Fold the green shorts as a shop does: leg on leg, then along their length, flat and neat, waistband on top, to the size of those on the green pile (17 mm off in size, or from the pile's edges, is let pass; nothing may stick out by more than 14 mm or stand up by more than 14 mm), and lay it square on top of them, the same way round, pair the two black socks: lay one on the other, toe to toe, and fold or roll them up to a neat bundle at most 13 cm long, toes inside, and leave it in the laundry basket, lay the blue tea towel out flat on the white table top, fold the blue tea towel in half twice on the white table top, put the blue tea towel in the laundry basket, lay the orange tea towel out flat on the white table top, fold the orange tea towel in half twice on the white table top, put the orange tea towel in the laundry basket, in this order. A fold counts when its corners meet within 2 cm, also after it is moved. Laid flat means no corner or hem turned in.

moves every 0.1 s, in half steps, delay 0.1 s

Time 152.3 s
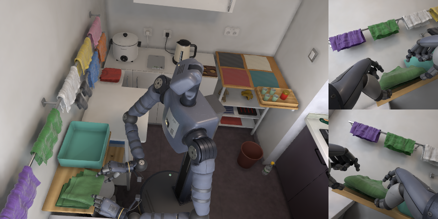C547 R437807404423553464442419503038t515510625i515583626m507543574r490540566l478539559e467788497 L436807375428552545557582496039t515490624i515417625m507457574r490460566l479461560e561786348

hold
hold
R496500501 L493502502
R491502502499500502500 L486502505
R489504503 L482502505
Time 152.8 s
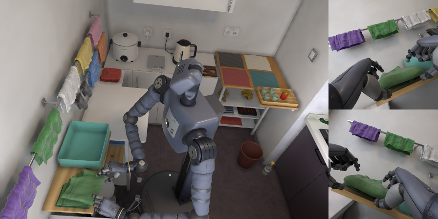C547 R437807404423553464442418504038t515510625i515583626m507543574r490540566l478539559e467788497 L436807376428552546557582496039t515490624i515417625m507457574r490460566l479461560e560786348

R489504503 L482502503
R491502504 L482502503
R491502502 L484502504
R496502501 L491500504
hold
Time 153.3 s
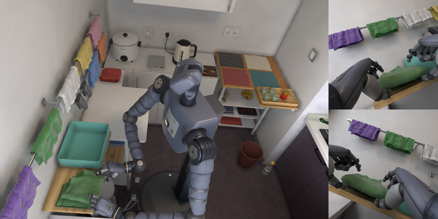C547 R434808405423552464443418504038t515510625i515583626m507543574r490540566l478539559e467787498 L431808377428552546557582496039t515490624i515417625m507457574r490460566l479461560e555787349

L500500500
hold
R500500500t500505500i500497500 Lt500495500i500505500
Ri500496500 Lt500494500
Rt500505500i500496500 L498500499i500505500
Rt500504500i500495500 Lt500496500i500505500
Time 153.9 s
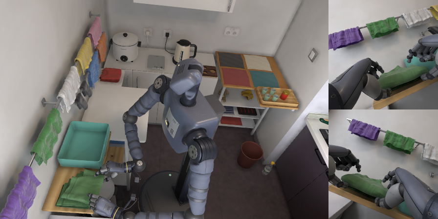C547 R434808405423552464443418504032t515514625i515580626m507543574r490540566l478539559e467787498 L431808377428552546557582496032t515486624i515421625m507457574r490460566l479461560e555787349

R500500500t500504500i500495500 Lt500497500i500505500
Rt500504500i500494500 Lt500497500i500505500
Rt500504500i500494500 Lt500496500i500504500
Rt500505500i500494500 Lt500496500i500504500
Rt500505500i500494500 Lt500496500i500504500
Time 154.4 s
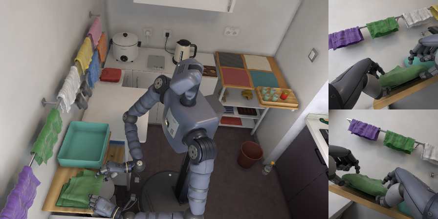C547 R434808405423552464443418504024t515519625i515572626m507543574r490540566l478539559e467787498 L431808377428552546557582496025t515482624i515428625m507457574r490460566l479461560e555787349

Rt500505500i500494500 Lt500496500i500504500
Rt500505500i500494500 Lt500496500i500504500
Rt500506500i500493500 Lt500496500i500504500
Rt500506500i500493500 Lt500496500i500504500
Rt500506500i501493500 Lt500496500i500505500
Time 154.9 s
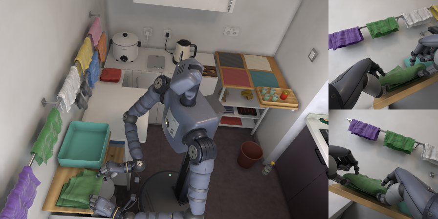C547 R434808405423552464443418504010t515527625i515562626m507543574r490540566l478539559e467787498 L431808377428552546557582496015t515475624i516434625m507457574r490460566l479461560e555787349

Rt500506500i501493500 Lt500496500i500505500
Rt500506499i501492499 Lt500496500i500505500
Rt500507499i501492498 Lt499496500i500505500
Rt500507499i501492498 Lt500496500i501505500
Lt500495500i501505500
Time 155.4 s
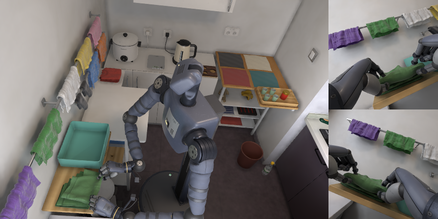C547 R434808405423552464443418504001t515533625i516555626m507543574r490540566l478539559e467787498 L431808377428552546557582496006t515470624i516441626m507457574r490460566l479461560e555787349

Rt501512496i502487496m500500499r500500499 Lt500495500i501506500
Rt502523491i504476490m500500497r500500497l501500497 Lt500494500i501506500
Rt503531486i506468484 Lt500494500i501507499
Rm500500497r500500497 Lt500493499i501508498
Rm500500497r499500497l500500498 Lt500491499
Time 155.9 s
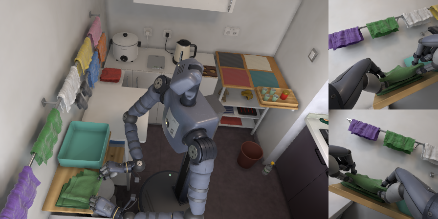C547 R434808405423552464443418504000t516534625i517553626m507543571r491540563l479539557e467787498 L431808377428552546557582496000t515466625i517446626m507457574r490460566l479461560e555787349

Rm500500497l500500498 Lt501491498i501508498
Rm500500497r500500497l500501498 Lt502480493i503519493m500500498r500500498l500499498
Rm500500497r500501497l501501498 Lt504470487i505529486m500500497r500500497l501500497
Rm500500497l500501498 Lt504468485i506532483m500500497r500500497l501499497
Rm500500497r500501497l500501498 Lm500500497r500500497l501499497
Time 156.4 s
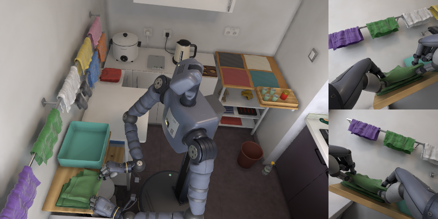C547 R434808405423552464443418504000t516534625i517553626m507544566r490541559l479540554e467787498 L431808377428552546557582496000t514465625i516448626m507457572r490460564l479461557e555787349

R499500502m500501498l500501498 Lm500500497r500500497
R498502501m500501498r500501498 Lm500500497r500500497l500500498
L498500499m500500497r500500497l500500498
Rm500501499r499501499 Lm500500497l500500498
Rr499501499 L498500499m500500497r500499497l500499498
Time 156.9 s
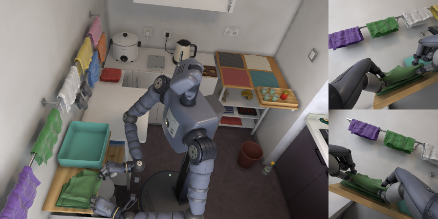C547 R434809405423552464443418504000t516534625i517553626m507545563r490542556l478542551e467787498 L430808377428552546557582496000t514464625i517447626m507457567r490460559l479460554e555787349

R498500499 Lm500500497l500499498
R498500501 L498500499m500499498
R498500501r500501500 Lm500499498r500499499l500499499
R498502501 L498500501m500499499
Lr500499499
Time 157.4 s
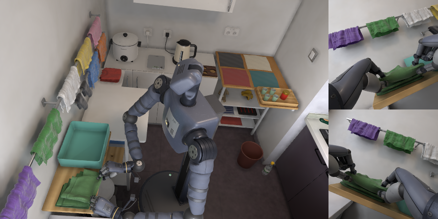C547 R433809405423552464443418504000t516534625i517553626m507545563r490543556l478542551e467787498 L430808377428552546557582496000t514464625i517447626m507456563r490459557l478458551e554787350

L498500499r499499499
L498500499
R498502501 Lr500499500
L498500499
hold
R498500499 L498500499
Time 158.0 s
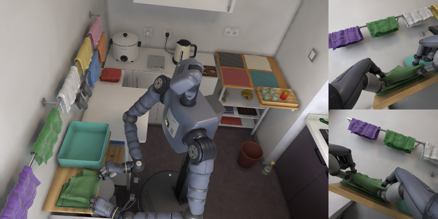C547 R433809405423552464443418504000t516534625i517553626m507545563r490543556l478542551e467787498 L429808377428552546557582496000t514464625i517447626m507455563r490457556l478458551e554787350

L498500499
L498500499
R499500502
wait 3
R496492501 L496492499
R492482500 L494482500
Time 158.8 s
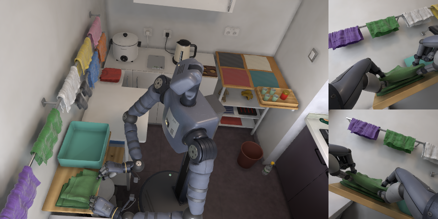C547 R433809405423552464443418504000t516534625i517553626m507545563r490543556l478542551e467787498 L429808377428552546557582496000t514464625i517447626m507455563r490457556l478458551e553787350

R485468500500502500500e484488500 L488470499
R483460502e479484500 L486464498
R479454500500502500500 L482458497500502500500
R477456500 L482456499
R477454500 L479454500
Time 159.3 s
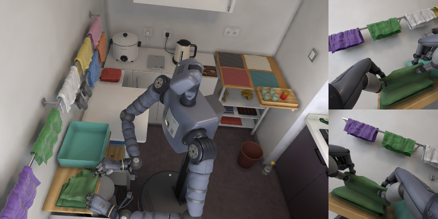C547 R428800405422552465443418505000t516534625i517553626m507545563r490543556l478542551e463784499 L425799377429552546557582496000t514464625i517447626m507455563r490457556l478458551e551784346

R475454499501500498500 L477456500
R475454501 L477454500
R472452503501498498500e473474507 L477452500501498498500
R472452503 L475452499501496498500
R468452502500496500500 L473452501501496498500
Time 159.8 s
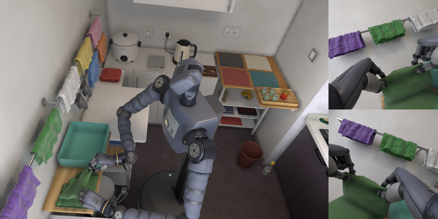C547 R421787405423554465442419504000t516534625i517553626m507545563r490543556l478542551e457780500 L419787376429553546558581496000t514464625i517447626m507455563r490457556l478458551e545778340

R468454502501496498500 L471454500
R466456501 L471456500499498498500
R466460501499498498500 L469460500499496498500
R464466503499496498500e478474511 L468464502
R462472502e478474511 L466470501500498500500
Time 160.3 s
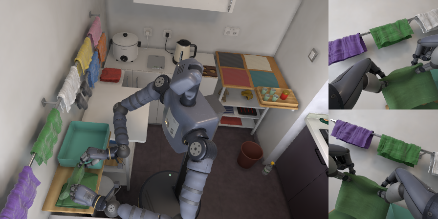C547 R412776405425555463440420503000t516534625i517553626m507545563r490543556l478542551e452774502 L411776376428555544560580498000t514464625i517447626m507455563r490457556l478458551e537770335

R460476501500498500500e483478508 L463476500500498500500
R458480501500498500500e487480509 L460480501500498500500
R456482500500496500500 L459482499500496500500
R452484499 L457484498
R452486499500498500500 L454486500
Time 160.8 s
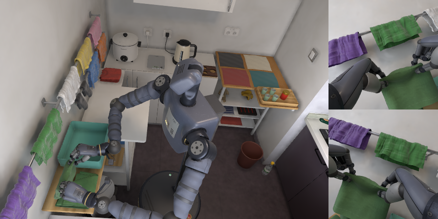C547 R401770405426555461440420501000t516534625i517553626m507545563r490543556l478542551e448768505 L400770376428555542560580499000t514464625i517447626m507455563r490457556l478458551e527765335

R451488499500498500500 L452488499500498500500
R452492499500498500500e487480503 L455492498
R461496500500498500500 L463496498500498500500
R473496501 L473496499
R487498503 L487496501500498500500
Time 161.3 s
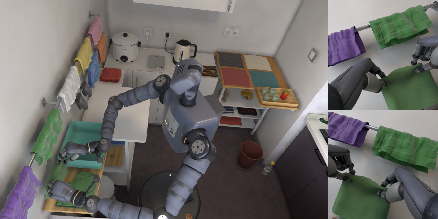C547 R389768404427555460439421500000t516534625i517553626m507545563r490543556l478542551e445763505 L389768376427555541560580500000t514464625i517447626m507455563r490457556l478458551e516762339

hold
hold
hold
R500500500
R498502499 L498502499
